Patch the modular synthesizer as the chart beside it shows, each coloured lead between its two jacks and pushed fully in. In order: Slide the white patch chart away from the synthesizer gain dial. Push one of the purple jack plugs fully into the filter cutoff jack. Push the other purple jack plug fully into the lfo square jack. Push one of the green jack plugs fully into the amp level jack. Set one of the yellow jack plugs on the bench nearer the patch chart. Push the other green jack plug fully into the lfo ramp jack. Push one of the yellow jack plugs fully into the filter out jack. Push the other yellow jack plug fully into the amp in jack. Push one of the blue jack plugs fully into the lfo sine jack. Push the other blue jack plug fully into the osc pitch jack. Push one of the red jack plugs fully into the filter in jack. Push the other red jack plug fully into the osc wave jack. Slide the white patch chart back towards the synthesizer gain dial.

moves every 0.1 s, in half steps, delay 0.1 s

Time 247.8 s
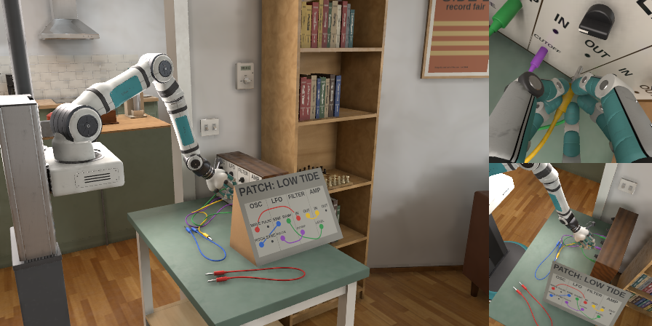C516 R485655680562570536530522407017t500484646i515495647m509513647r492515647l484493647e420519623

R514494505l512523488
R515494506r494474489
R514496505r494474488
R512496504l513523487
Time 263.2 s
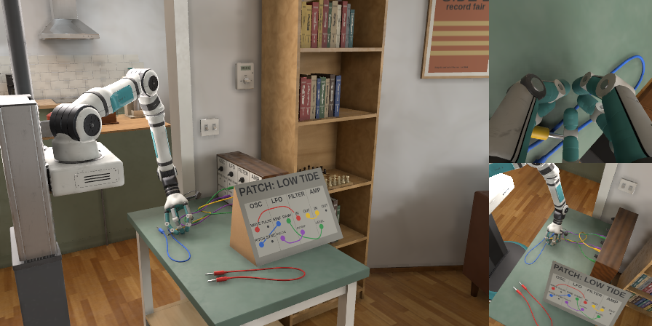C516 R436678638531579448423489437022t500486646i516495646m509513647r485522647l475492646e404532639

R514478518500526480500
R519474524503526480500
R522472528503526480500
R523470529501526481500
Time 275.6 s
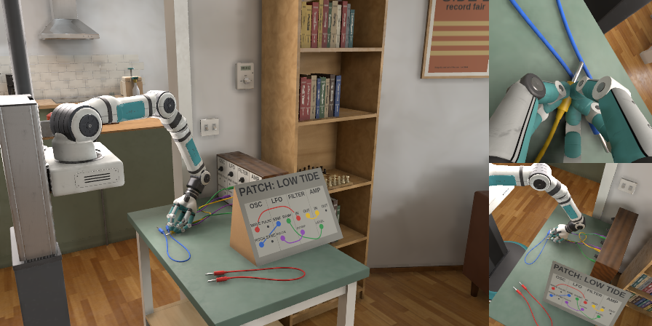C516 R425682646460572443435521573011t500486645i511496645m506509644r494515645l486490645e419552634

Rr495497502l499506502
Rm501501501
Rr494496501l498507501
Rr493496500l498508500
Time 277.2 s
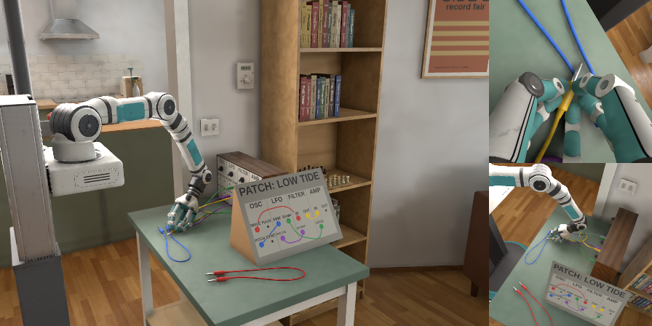C516 R426682649460572443435521573017t500484646i515495646m509513647r492515647l485492647e420554634

R511500515r489491499
R512500514r489490499l498516498
R513500517r489489499l499516498
R511500515r489488498
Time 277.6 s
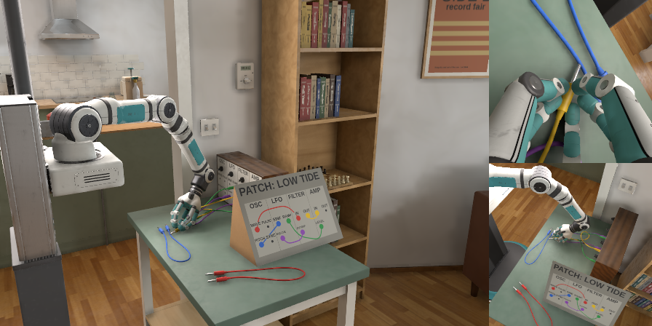C516 R429681652460572443435521573018t500484646i515495646m509513647r491517647l483494647e420556634

R512500514r489487498l500516497
R512500514r490486497l501516497
R512500514501500498500
R509500511r490485496l502516496
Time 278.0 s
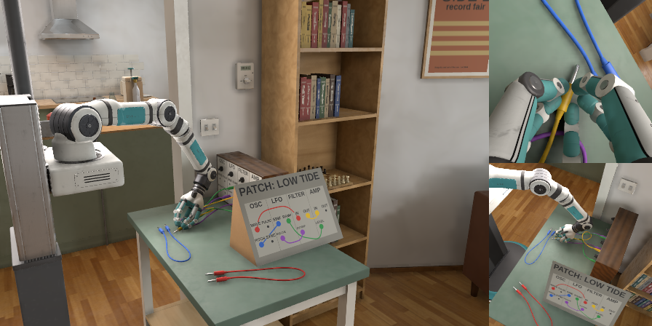C516 R431681656460572443435521573018t500484646i515495646m509513647r490517648l482494648e420560634

R505500506r491484495l503516495
hold
Rr491483495l504517495
Rr491483495l504517495
Rr491482494l505517494
R501498498r492482494
R501494498501496498500r492481493
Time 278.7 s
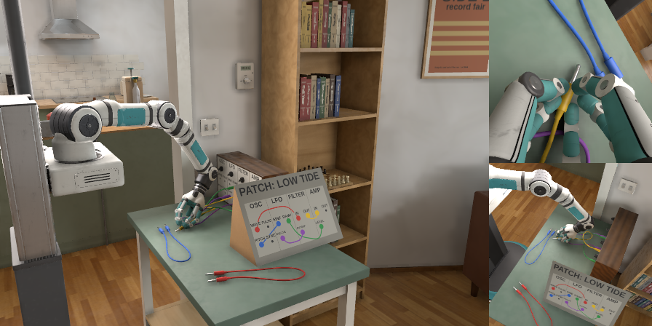C516 R432681657460572443435522573018t500484646i515495646m509513647r490516648l482494648e420561634

R501490498501490498500r492480493l506518493
R501484496501486498500l507518493
R500480493501482498500r495480492l509518492
R502476487500476497500r497479491l510519491
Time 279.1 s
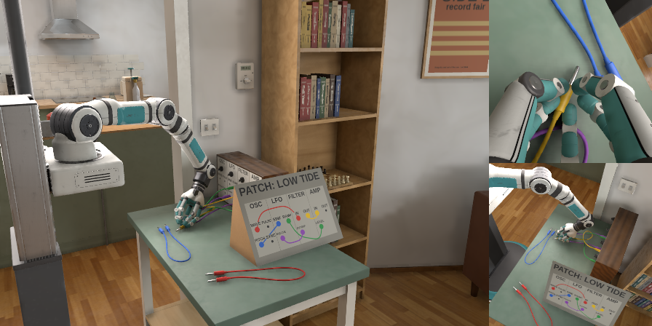C516 R433678656467573440428522566019t500484646i515495646m509513647r487516648l480493648e418557635

R505474484500470497500l511519491
R505476479500466497500r498478490
R509478474500464497500r499478490l512519490
R510482470498462496500r499477490l513520490
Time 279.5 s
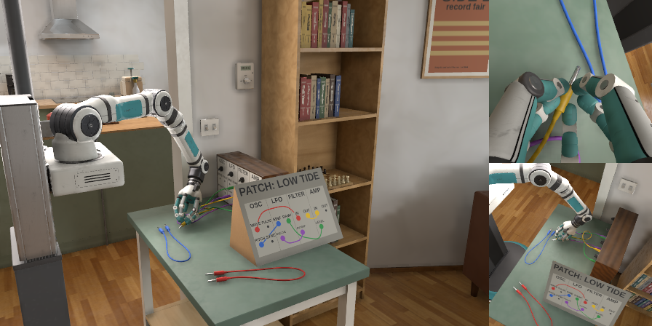C516 R434674653482573434416523549019t500484646i515495646m509513647r487516648l481493648e415551637

R512486469498462496500r500477489l513520489
R512492469500462497500r501477489l514520489
R514496471500462497500r501476488l514520488
R517498473498464496500
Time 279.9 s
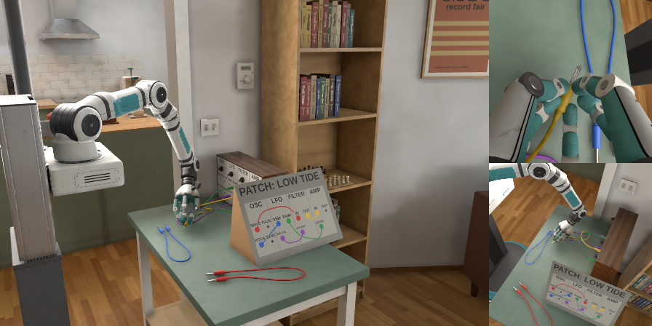C516 R438672647503573432406525523019t500484646i515495646m509513647r488516648l482494648e411543638

R518498476497464498500r501475488l514521488
R518500479498462499500
R520500480498462499500r501474487l514521488
R523498485501462498500
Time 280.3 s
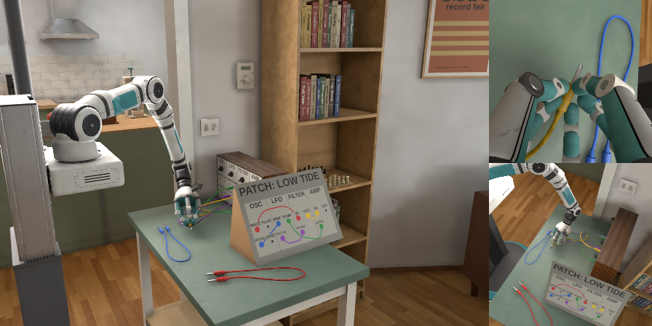C516 R443672642523572434404527496018t500484646i515495646m509513647r490516647l484493647e408539638

R525494489501462498500l513522488
R525492493500462500500r500474487
R527488497500462500500r499473487
R529484501501462498500l513523487
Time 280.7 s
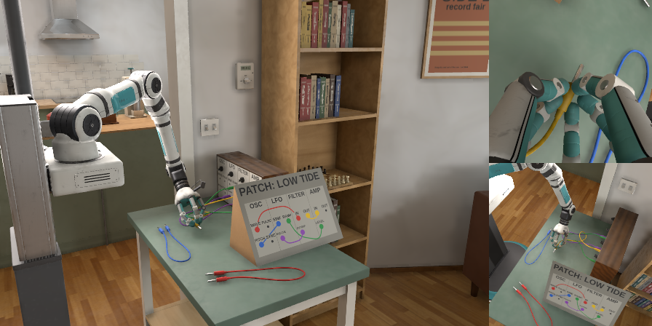C516 R449671641541572443409527469017t500484646i515495646m509513647r491515647l485493647e407534638

R531482505501464498500r499473486
R531480508498464499500r499472486
R535480510498462499500l513524487
R536480512500462500500
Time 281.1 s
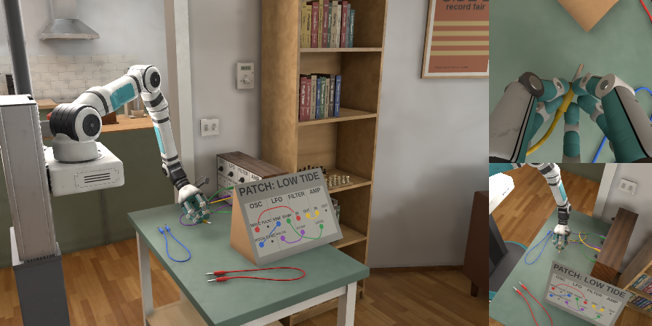C516 R457667643557571458423527442017t500484646i515495646m509513647r491515647l485493647e407528636

R538478513500462500500r499471485
R538478513500462500500l513525487
R538480516500462500500
R540482517498464499500l513525486
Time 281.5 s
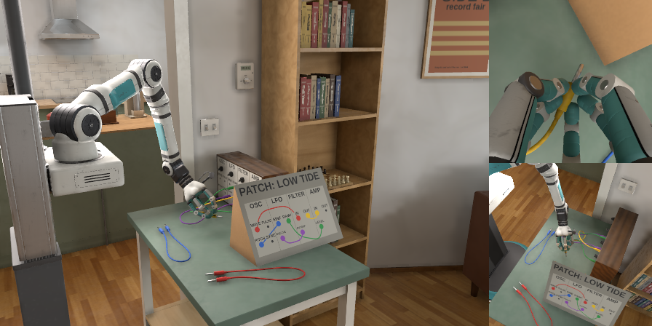C516 R466663648566571476443526422017t500484646i515495646m509513647r491515647l485493647e409523632

R541482518498464499500r499470484l513526486
R540482520498462499500
R540482520498462499500
R541482522500462500500r499469484
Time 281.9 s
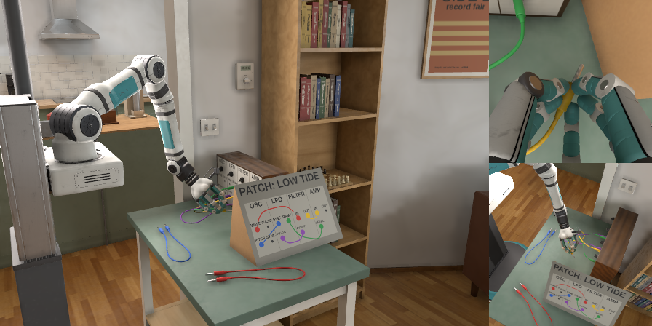C516 R474660652570570491464525410017t500484646i515495646m509513647r491515647l485493647e413520629

R541484525500462500500l513527485
R541486525498462499500r498469483
R539484528498462499500
R536484532500462500500r498468483
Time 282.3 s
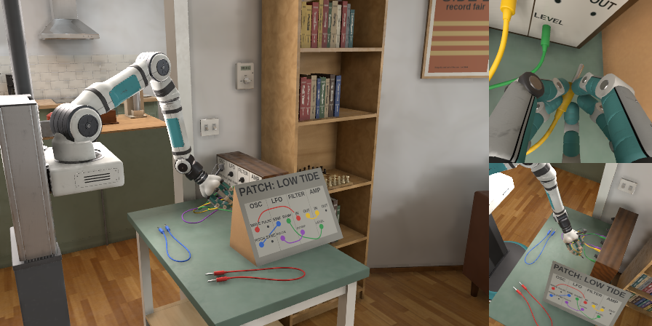C516 R483657659570570510491524403017t500484646i515495646m509513647r491515647l485493647e418518624

R532486531500464500500l513528485
R527490527500470500500r498468482l513528484
R519492524500478500500
R511494518498484499500r498467482
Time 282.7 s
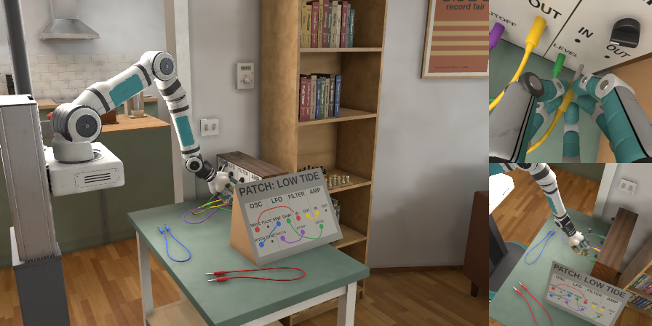C516 R490655666566570527515523404017t500484646i515495646m509513647r491515647l485493647e423517620

R507496510498488499500l513529484
R505496504
R501498498503498500500r498467481
Rr498466481l513530484
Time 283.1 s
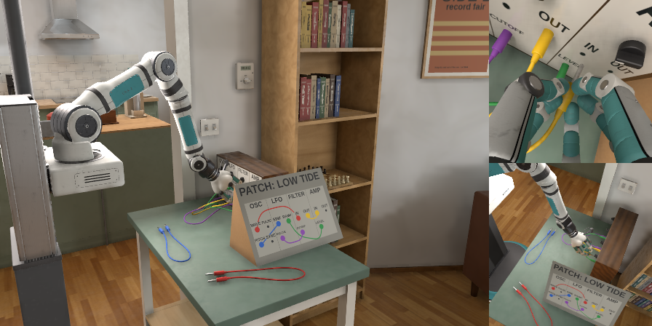C516 R491655669564570530521522405017t500484646i515495646m509513647r491515647l485493647e424517619

hold
R498496499500500500500l513530483
R503496500499498502500r498466480
R510498503496492509500l513531483
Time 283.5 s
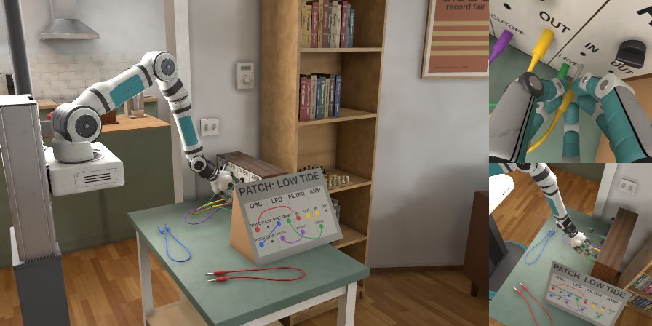C516 R491655669564570531522522405017t500484646i515495646m509513647r491515647l485493647e424517619

R515500503493488512500r498465480
R515498503
R514498505l513532483
R511498505
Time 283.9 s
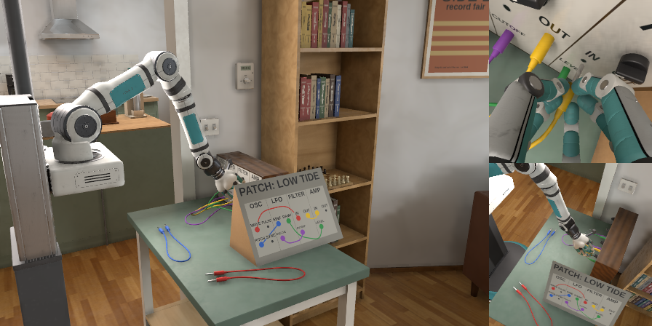C516 R494655670558575532526520406017t500484646i515495646m509513647r491515647l485493647e426517617

R511498505r497465479l513532482
R509496504r497464479l513533482
R508494503
hold
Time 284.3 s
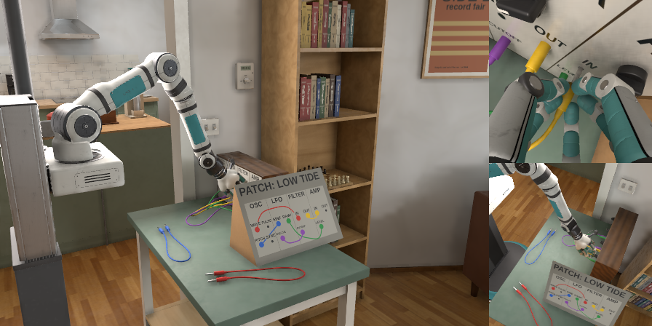C516 R497655672558575532526520406017t500484646i515495646m509513647r491515647l485493647e427518617

hold
R504498498507498488500
R506496499515498476500r497463478
R506496502518498471500
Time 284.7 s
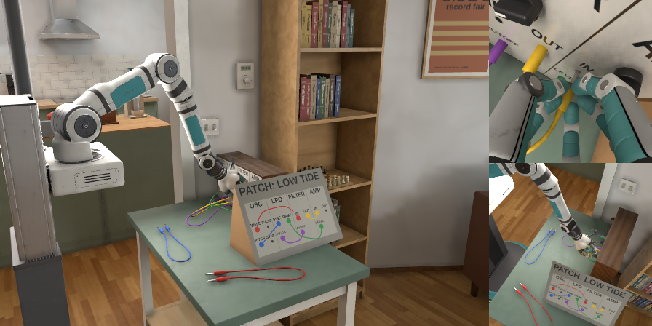C516 R497655672562570535528522406017t500484646i515495646m509513647r491515647l484493647e427519617

R508496506516498472500l514533481
R514494508511498481500l515533481
R516492509
R519492509
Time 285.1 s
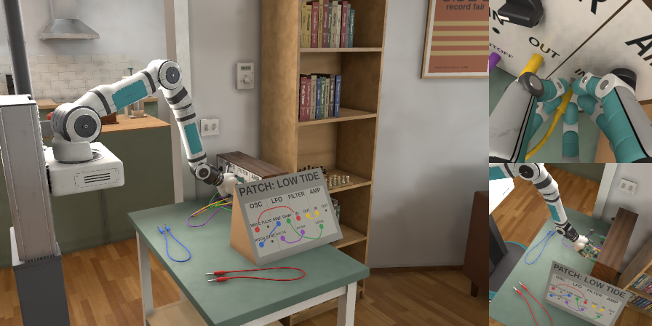C516 R499654673571557541532526409017t500484646i515495646m509513647r490514647l483493647e428524620

R522492511r499463477l517533480
R522492514
R522494514r500463477l518533479
R519494511l519533479
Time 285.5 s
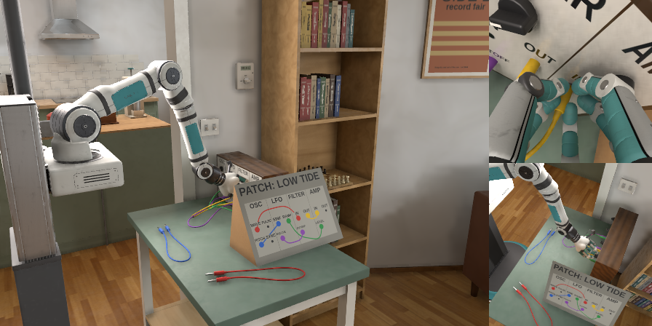C516 R501654674571557541532525409017t500484646i515495646m509513647r489514647l482493648e429525619

R517492510
Rr501462476l520533478
hold
Rl521533478
Rl521533477
R512494507r502462476l522534477
R505496504
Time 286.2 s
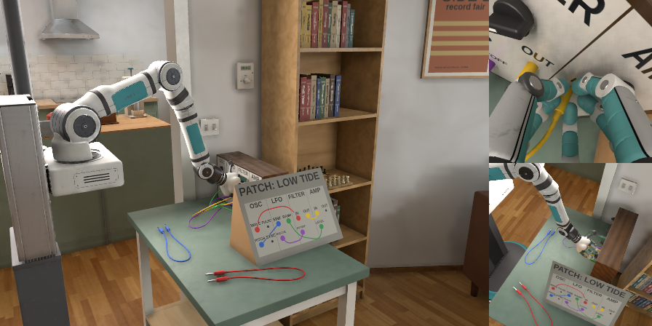C516 R502654675571558541532525409017t500484646i515495646m509513647r489514647l482493647e429525619

R497498498l522534476
R492498497l522534476
R491498496r501462475l522534475
R492498494
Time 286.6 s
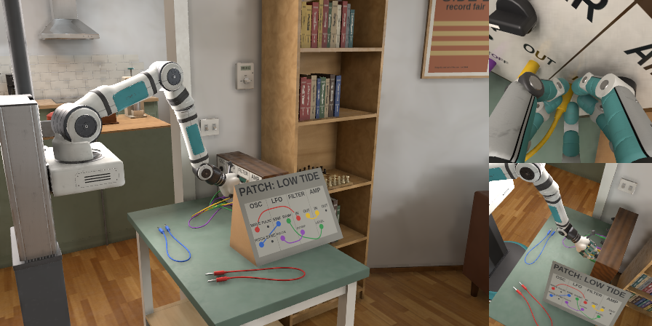C516 R501655674571556541532526409016t500484646i515495646m509513647r491514647l485493647e429525620

hold
hold
Rt500502500r497478489l511522488
R494496495r496505500l494498500
hold
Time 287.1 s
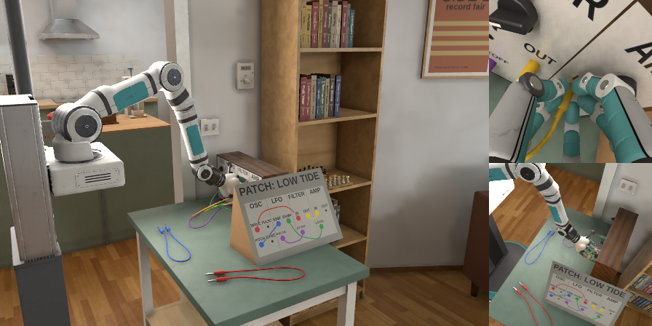C516 R501655674572556542533526409016t500485646i515495646m509513647r492515647l485493647e429526620

Rr496505500l494498500
Rr495504499l494498499
Rr495504499l494498500
Rr496504500l498499500
